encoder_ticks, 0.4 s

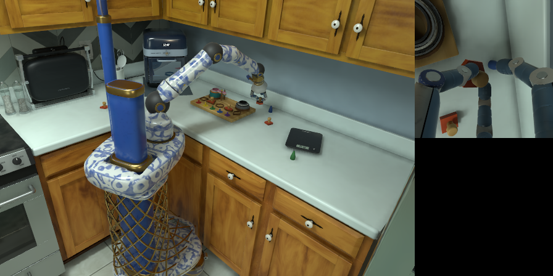R joints 46 45 14 75 19 33 9, 656 -342 115, 59 -1 -81, 40 -87 30, 26, tips 0 -16 146, 23 13 147, -17 12 149. Torso joints 580. Base. Camera -1049 -700 795, 81 32 -50, 40 -92 4
2568,2559,2212,2899,2268,2424,2147,26,0,-16,146,23,13,147,-17,12,149,580,0,0,2048

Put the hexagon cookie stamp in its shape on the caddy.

2635,2524,2334,2975,2258,2484,1984,11,0,-13,145,23,13,147,-14,8,147,580,0,0,2048
